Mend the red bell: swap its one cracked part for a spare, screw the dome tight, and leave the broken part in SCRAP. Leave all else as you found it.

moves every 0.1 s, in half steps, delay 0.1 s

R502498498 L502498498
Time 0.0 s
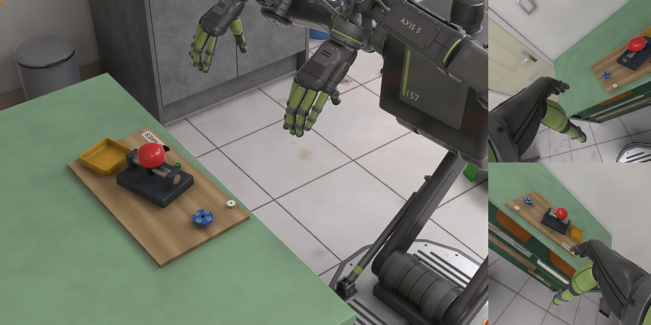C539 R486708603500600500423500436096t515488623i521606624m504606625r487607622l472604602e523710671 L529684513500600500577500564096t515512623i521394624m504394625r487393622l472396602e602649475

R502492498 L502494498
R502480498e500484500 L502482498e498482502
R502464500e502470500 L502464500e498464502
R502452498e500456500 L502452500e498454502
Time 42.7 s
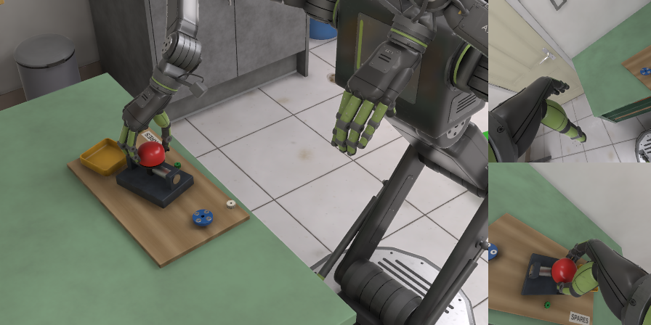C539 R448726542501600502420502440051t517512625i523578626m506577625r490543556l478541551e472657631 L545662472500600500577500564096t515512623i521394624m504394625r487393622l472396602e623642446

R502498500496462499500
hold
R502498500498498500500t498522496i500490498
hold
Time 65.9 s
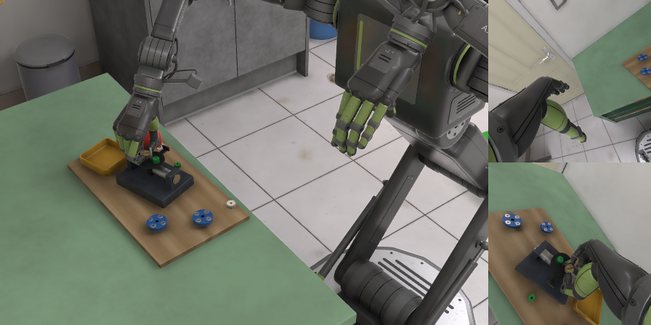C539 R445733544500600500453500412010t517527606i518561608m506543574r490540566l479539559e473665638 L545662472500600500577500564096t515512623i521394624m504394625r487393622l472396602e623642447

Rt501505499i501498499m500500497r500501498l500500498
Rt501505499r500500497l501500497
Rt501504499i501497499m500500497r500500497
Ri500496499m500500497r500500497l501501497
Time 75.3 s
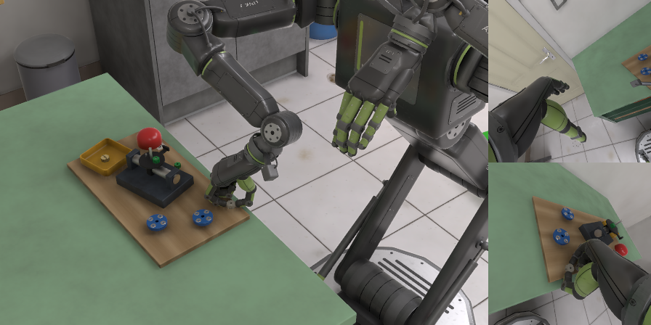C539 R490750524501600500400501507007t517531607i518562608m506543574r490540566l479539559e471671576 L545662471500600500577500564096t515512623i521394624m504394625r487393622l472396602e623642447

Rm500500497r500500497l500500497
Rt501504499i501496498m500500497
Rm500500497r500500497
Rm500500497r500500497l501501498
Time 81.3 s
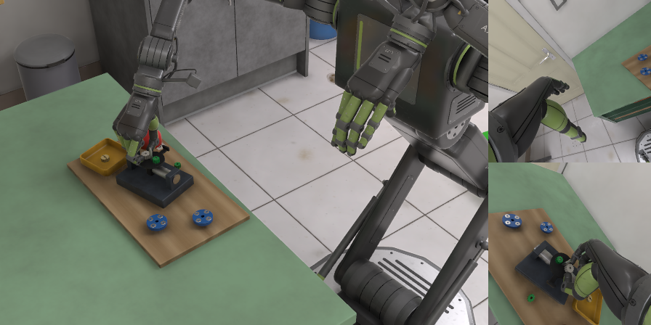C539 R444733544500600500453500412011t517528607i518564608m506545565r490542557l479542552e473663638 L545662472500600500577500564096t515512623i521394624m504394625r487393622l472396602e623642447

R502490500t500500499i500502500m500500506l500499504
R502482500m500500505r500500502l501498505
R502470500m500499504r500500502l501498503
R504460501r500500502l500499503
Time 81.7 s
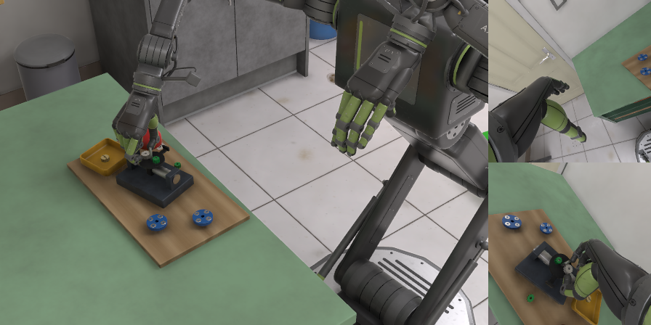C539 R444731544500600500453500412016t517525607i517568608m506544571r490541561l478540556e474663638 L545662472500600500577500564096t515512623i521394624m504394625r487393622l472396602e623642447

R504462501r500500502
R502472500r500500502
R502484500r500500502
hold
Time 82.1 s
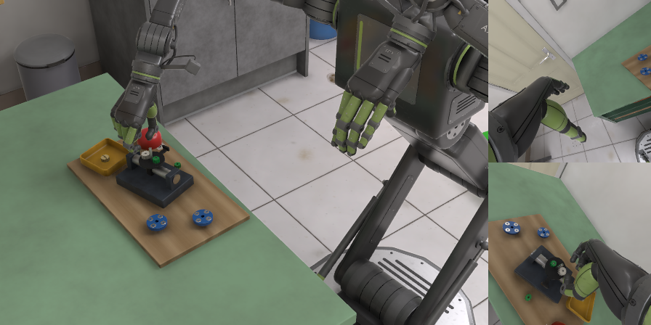C539 R445724545500600500453500412015t517526606i517568608m506543574r490541564l478539559e474661639 L545662472500600500577500564096t515512623i521394624m504394625r487393622l472396602e623642447

hold
hold
Rt501499501i500501502m500500501
Rt501494509i500508510m499501512
Rt501481517i501523517m498515535
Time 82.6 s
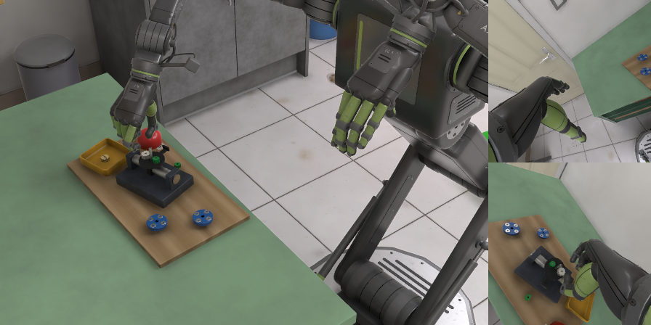C539 R444724544500600500453500412016t517525607i517569610m506543575r490541565l478539559e474661639 L545662472500600500577500564096t515512623i521394624m504394625r487393622l472396602e623642447

Rt499470516i503532513m499537547
Rt500469508i506527505m501558537
Rt498481500i506513499m502543517
Rt498491498i504504499m501528502
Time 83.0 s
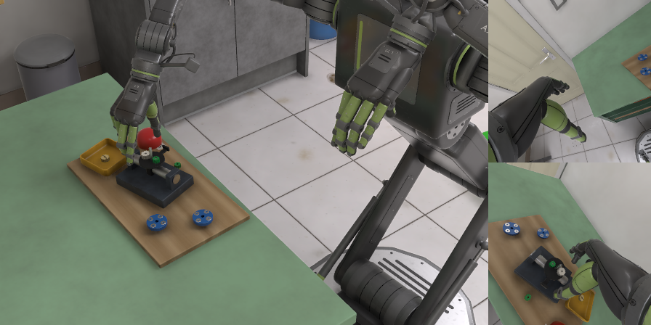C539 R444724544500600500453500412088t517493624i521604625m505588626r490541565l478539559e474661639 L545662472500600500577500564096t515512623i521394624m504394625r487393622l472396602e623642447

Rm500512499
hold
hold
R503482496t500511502i500489501m500488500
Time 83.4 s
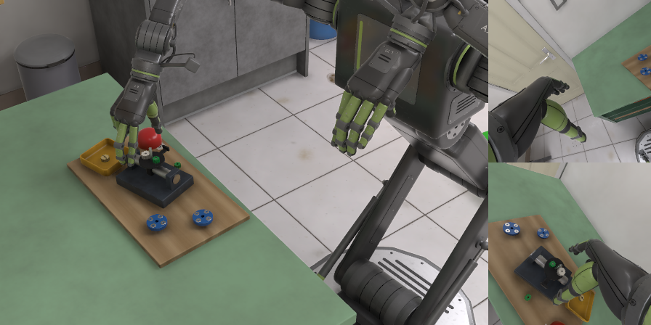C539 R444724544500600500453500412096t515488623i524604625m506606625r490541565l478539559e474661639 L545662472500600500577500564096t515512623i521394624m504394625r487393622l472396602e623642447

R504468489500502500500m500488500e498482489
R511464459500508500500t500514501i500489500m500488500
R520472430500512500500t500510500i500492499m500488500
R524496411500514500500t500509499i500491499m500488500
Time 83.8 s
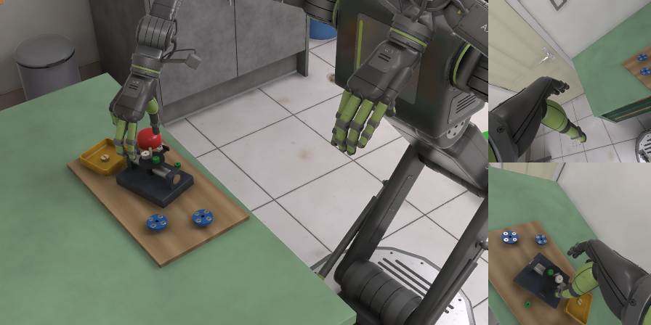C539 R446718539501600500450500413076t515501625i524591626m506593625r490541565l478539559e473658636 L545662472500600500577500564096t515512623i521394624m504394625r487393622l472396602e623642447

R525520405502516500500t500510500i500491500m500490500
R524538409500518500500t500504500i500498500m500499500
R523548417500518502500t500503500i500497500m500498500e485504400
R518560430500516502500e490516407
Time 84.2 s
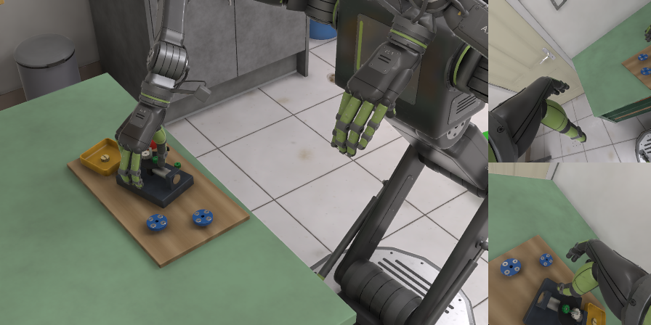C539 R451724519501600501440501420058t515510625i524583625m506583625r490541565l478539559e468655616 L545662471500600500577500564096t515512623i521394624m504394625r487393622l472396602e622642447

R515566446498512502500t500505500i500496500m500495500r500500499l501500499e493528422
R509560469498508500500t500501500i500499500m500499500r500499501l501500500
R504542489t500506500i500497500m500497500r500500499l500500499
R502520500500502502500t500499500i500501500m500501500r500500501l500500501
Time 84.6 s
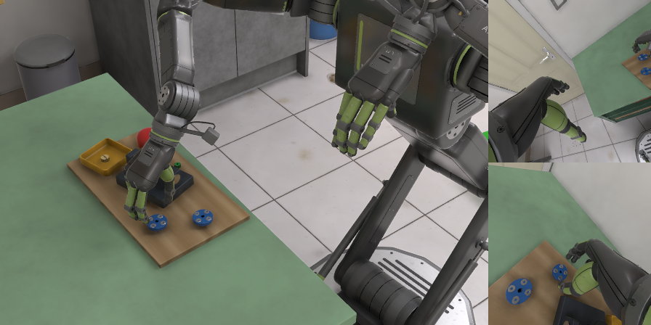C539 R453737508501600500434501425052t515513625i524580625m506580626r490540565l479539559e466659600 L545662471500600500577500564096t515512623i521394624m504394625r487393622l472396602e623642447

R502504502t500499500
hold
hold
hold
hold
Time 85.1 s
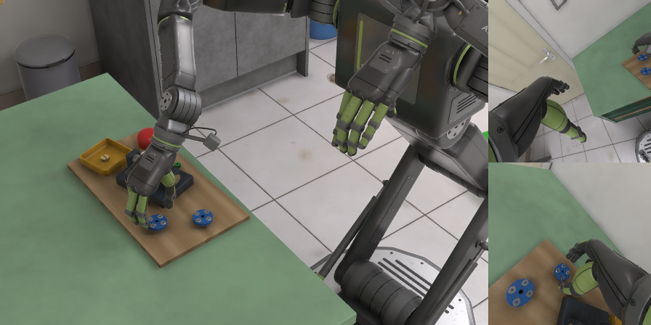C539 R453739508500600500433500425053t515513625i524581625m506581626r490541566l479539560e466661598 L545662472500600500577500564096t515512623i521394624m504394625r487393622l472396602e623642447

R499498504
hold
hold
hold
R500510502
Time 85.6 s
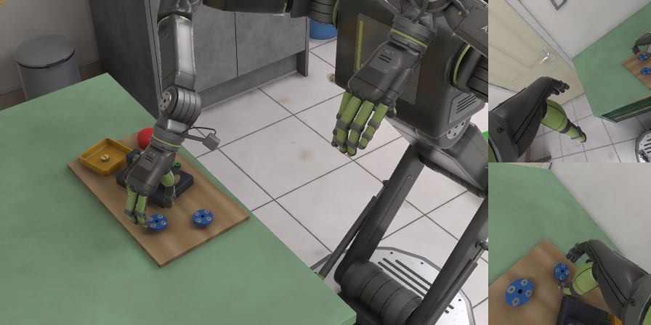C539 R453739509500600500433500425053t515513625i524581625m506581626r490541566l479539560e466661599 L545662472500600500577500564096t515512623i521394624m504394625r487393622l472396602e623642447

R500524502
R502528502
R502522502
R502512502
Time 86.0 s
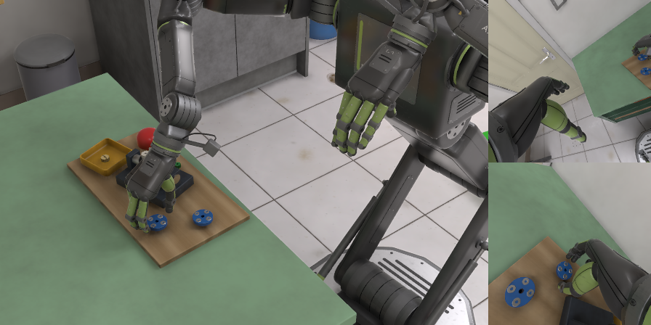C539 R453743509500600501433500425053t515513625i524581625m506581626r490541566l479539560e466663598 L545662472500600500577500564096t515512623i521394624m504394625r487393622l472396602e623642447

hold
hold
hold
R500496500t500505500i500495500m500495500
hold
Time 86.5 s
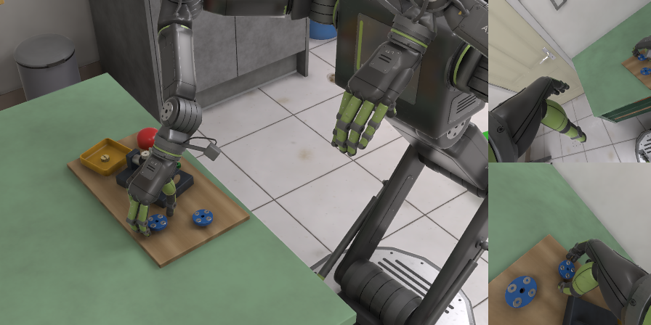C539 R453745509500600500433500425053t515513625i524581625m506581626r490541566l479539560e466664598 L545662472500600500577500564096t515512623i521394624m504394625r487393622l472396602e623642447

R500496500498498500500t500505500i500495500m500495500
R502498500t500504500i500495500m500495500
R502498502500500500500t500504500i500495500m500495500
Rt500504500i500495500m500495500
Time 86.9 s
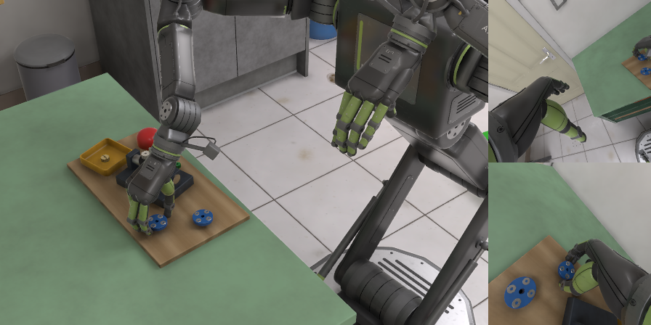C539 R453745508500600500434500425042t515518625i524575625m506575626r490541566l479539560e466664598 L545662472500600500577500564096t515512623i521394624m504394625r487393622l472396602e623642447

Rt500504500i500495500m500495500
Rt500501500i500499500m500499500
Rt500506499i500498500m500498499r500500499l500500499
Rt500511498i499497499m500497498r500500497l500500497
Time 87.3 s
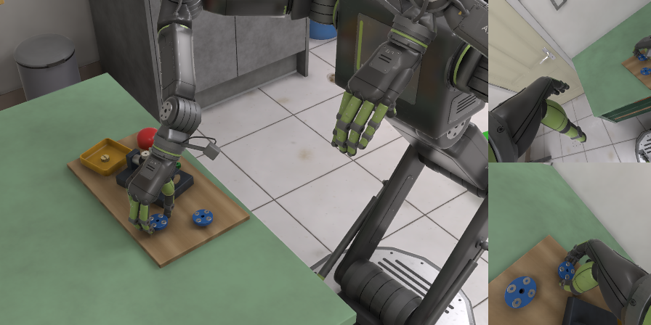C539 R453745509500600500434500425037t515519625i524572626m506571626r490541566l479539560e466664598 L545662472500600500577500564096t515512623i521394624m504394625r487393622l472396602e623642447

R502490500t501513497i499495499m500495498
R502478502i499494498r500500497l501500497
R501458504500502500500t501512498i500493499m500493499r500500497l501501498
R500444510500504500500l501501498
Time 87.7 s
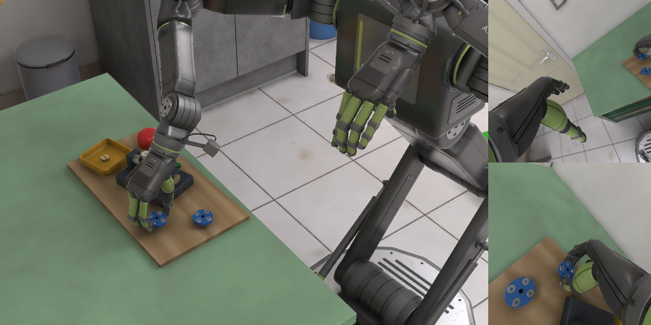C539 R453742509500600500434500425035t515521624i524572625m506571625r490540563l479539556e466663598 L545662472500600500577500564096t515512623i521394624m504394625r487393622l472396602e623642447

R498428524500508500500m500493498r500500497l500500498
R497418542500512500500l500500498
R496422558500516498500r500500497l500500498e510458561
R494432570500516498500
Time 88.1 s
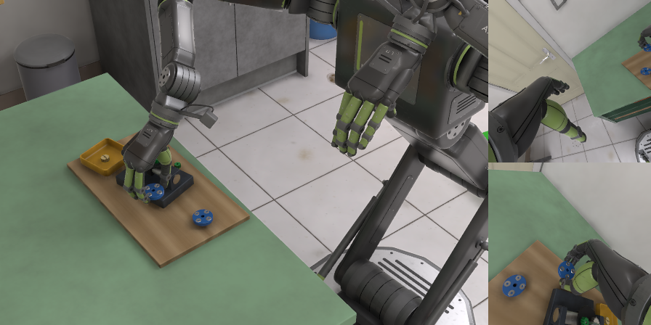C539 R452726515500600500428500430035t515521625i524571626m506570625r491540559l479540554e467656605 L545662472500600500577500564096t515512623i521394624m504394625r487393622l472396602e623642447

R490442580500516500500m500495498r499501498l500501498
R490454583500516500500
R491468586500514498500
R492482580502510498500r500501499l500501499
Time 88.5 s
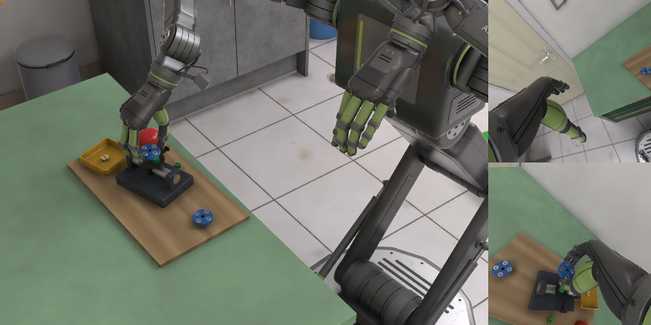C539 R450715532500600499420500439035t515521625i524571626m506570625r490541557l478541552e470652622 L545662472500600500577500564096t515512623i521394624m504394625r487393622l472396602e623642447

R494500558502506500500
R497514528
R500514510500502500500r500502499
hold
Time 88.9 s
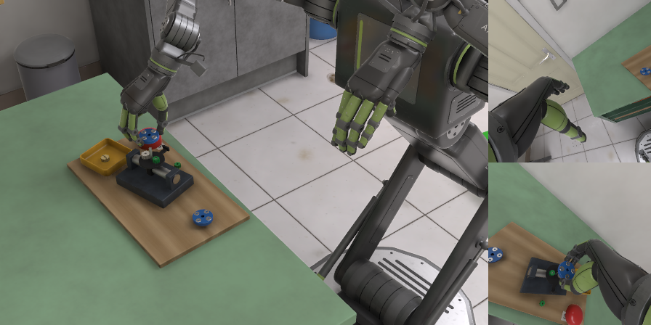C539 R448716542500600500418500442035t515521625i524571626m506570625r490542556l478542551e473655633 L545662472500600500577500564096t515512623i521394624m504394625r487393622l472396602e623642447

hold
hold
hold
hold
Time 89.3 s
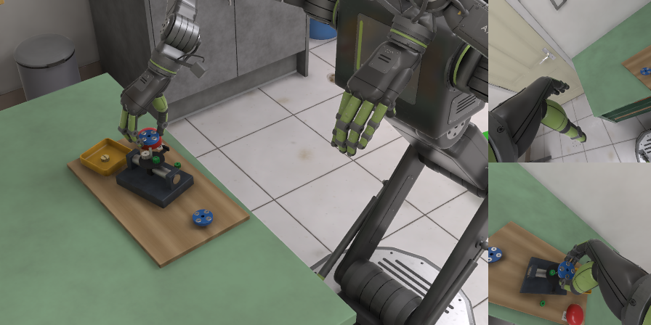C539 R448716542500600500418500443035t515521625i524571626m506570625r490543556l478542551e473655633 L545662472500600500577500564096t515512623i521394624m504394625r487393622l472396602e623642447

hold
R502498498
hold
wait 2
R502508500
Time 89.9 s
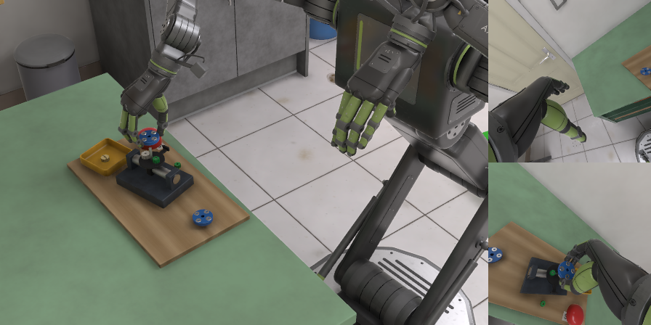C539 R448716542500600500418500443035t515521625i524571626m506570625r490543556l478542551e473655633 L545662472500600500577500564096t515512623i521394624m504394625r487393622l472396602e623642447

R500518500
R500524500
R502524502
R502524502e498502498
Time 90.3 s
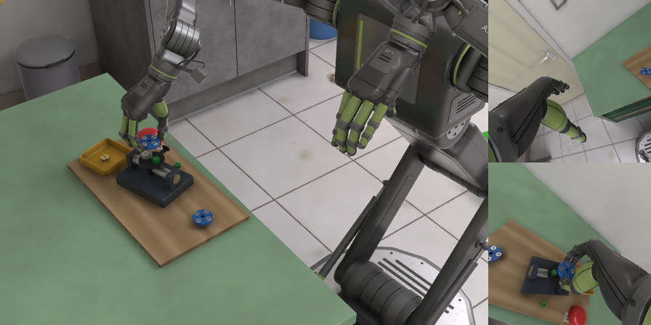C539 R448720542500600500418500443035t515521625i524571626m506570625r490543556l478542551e472656632 L545662472500600500577500564096t515512623i521394624m504394625r487393622l472396602e623642447

R502524502t502513498i498493499
R502522500
R502520500
R502510500
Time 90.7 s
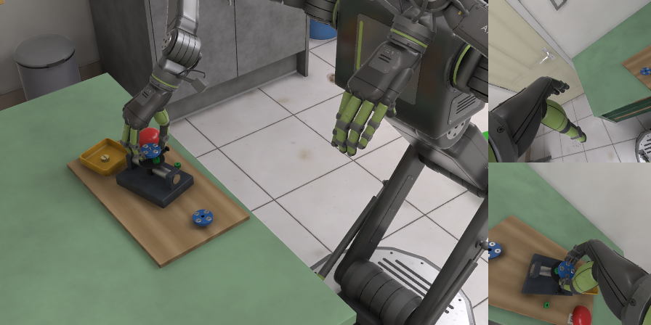C539 R448725542500600500418500443035t516521625i524571626m506570625r490543556l478542551e472657632 L545662472500600500577500564096t515512623i521394624m504394625r487393622l472396602e623642447

hold
hold
R502498500500498500500t500510498i499494498m500496499
Rt500503500i500498500m500499500
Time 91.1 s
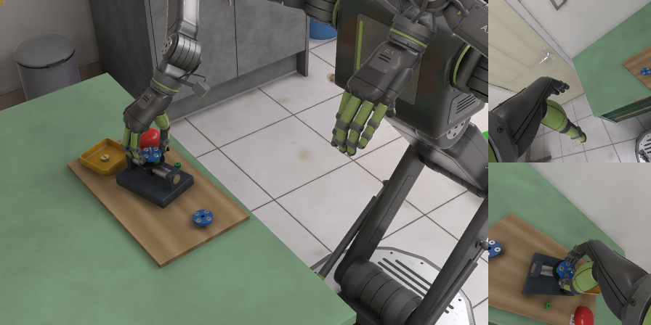C539 R448727542500600500418500443035t516521625i523571626m506570625r490543556l478542551e472658631 L545662472500600500577500564096t515512623i521394624m504394625r487393622l472396602e623642447

Rt500499500i500501500m500501500
Rt500497500i500503500m500503500
R502490502t500495500i500505500m500505500
R502478502t500493500i500509500m500509500r500498504l500498504
